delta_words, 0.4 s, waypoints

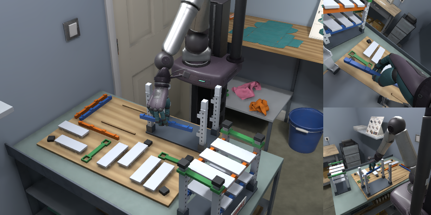R -3 828 1154, 18 98 1, -44 9 -90, 7, tips 15 36 124, 24 58 126, 6 59 125, -10 43 56, -22 42 51. Base. Camera 969, -1 55 83, 100 2 0

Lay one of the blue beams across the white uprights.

R right 22 down 9 away 5 cw 4 tipright 1 close 7t502513496i499493497m500494497r500499500l500500500 B500500500
